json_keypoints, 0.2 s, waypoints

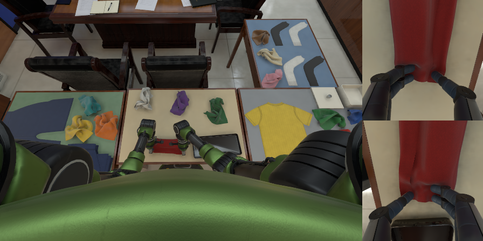R 282 -10 798, 0 0 -100, 99 12 1, 34, tips 0 -26 146, 12 24 146, -12 25 146. L 294 193 798, 1 0 -100, -99 10 -1, 33, tips 0 26 146, 12 -23 145, -12 -24 146. Base. Head 0 69. Camera 87 0 1809, 36 0 -93, 0 -100 0
{"right": {"points": [281.3, -10.8, 918.0, 255.3, -13.5, 797.9, 308.5, -7.1, 798.2], "thumb": [0.0, -26.3, 145.6], "index": [11.5, 23.9, 146.0], "middle": [-11.5, 24.8, 146.0]}, "left": {"points": [292.8, 193.4, 918.4, 267.8, 196.0, 798.1, 320.2, 190.6, 798.7], "thumb": [0.0, 26.0, 145.6], "index": [11.5, -23.3, 145.4], "middle": [-11.5, -24.3, 146.4]}, "base": [0.0, 0.0, 0.000], "head": [0.000, 1.198]}

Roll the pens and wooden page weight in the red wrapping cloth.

{"right": {"points": [280.9, -11.2, 915.7, 252.8, -14.3, 795.8, 308.7, -7.6, 795.7], "thumb": [0.0, -27.9, 145.6], "index": [11.5, 27.4, 147.0], "middle": [-11.5, 25.5, 146.4]}, "left": {"points": [292.4, 193.1, 915.8, 264.8, 196.1, 795.7, 320.8, 190.4, 795.9], "thumb": [0.0, 27.5, 145.6], "index": [11.5, -27.9, 147.4], "middle": [-11.5, -26.8, 146.4]}}
